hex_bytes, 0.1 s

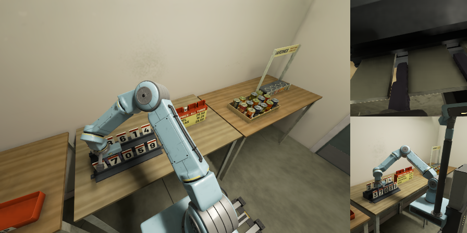R -341 631 370, 3 100 -5, 88 0 48, 50. Base. Camera 1520, 0 66 75, 100 0 0

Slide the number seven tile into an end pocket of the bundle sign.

80480778C800800800719800800800
